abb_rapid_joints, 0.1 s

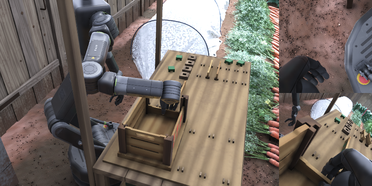R joints 111 125 -112 92 120 -87 -85, 145 -558 924, -5 11 -99, 59 80 7, 4, tips 15 39 123, 21 58 125, 4 57 124, -12 55 121, -28 56 109. L joints 23 20 -97 34 66 -25 29, 170 250 411, -65 5 -76, -76 8 65, 42, tips 15 -18 125, 21 -75 125, 4 -75 125, -12 -76 122, -27 -78 109. Torso joints 325. Base. Camera -329 -1367 1672, 33 75 -57, 91 -41 -1
T_ROB_R: MoveAbsJ [110.7,124.8,-111.8,92.0,119.8,-87.0,-85.0], vmax, fine, tool0;
T_ROB_R: g_MoveTo 4.0;
T_ROB_R: Set_thumb [15.4,38.7,123.1];
T_ROB_R: Set_index [20.7,58.2,124.9];
T_ROB_R: Set_middle [4.2,57.2,124.1];
T_ROB_R: Set_ring [-12.4,54.6,121.3];
T_ROB_R: Set_little [-27.9,56.1,108.8];
T_ROB_L: MoveAbsJ [22.6,19.9,-97.3,33.8,65.7,-24.6,28.6], vmax, fine, tool0;
T_ROB_L: g_MoveTo 41.7;
T_ROB_L: Set_thumb [15.1,-18.3,124.5];
T_ROB_L: Set_index [21.0,-74.7,125.2];
T_ROB_L: Set_middle [4.1,-75.3,125.3];
T_ROB_L: Set_ring [-12.4,-75.9,121.7];
T_ROB_L: Set_little [-27.3,-77.7,109.0];
Set_torso [324.9];
Set_base [0.0,0.0,0.0];

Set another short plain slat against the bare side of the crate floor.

T_ROB_R: MoveAbsJ [110.8,124.7,-112.2,91.9,119.7,-86.6,-85.2], vmax, fine, tool0;
T_ROB_R: g_MoveTo 3.6;
T_ROB_R: Set_thumb [15.4,37.7,123.1];
T_ROB_R: Set_index [20.7,59.2,124.9];
T_ROB_R: Set_middle [4.2,58.2,124.1];
T_ROB_R: Set_ring [-12.4,55.6,121.3];
T_ROB_R: Set_little [-27.9,57.1,108.8];
T_ROB_L: g_MoveTo 41.5;
T_ROB_L: Set_thumb [14.7,-18.3,124.0];
T_ROB_L: Set_index [20.9,-74.9,125.2];
T_ROB_L: Set_middle [4.1,-75.2,125.4];
T_ROB_L: Set_ring [-12.4,-75.7,121.7];
T_ROB_L: Set_little [-27.0,-77.3,108.9];
Set_base [-0.2,0.0,0.0];
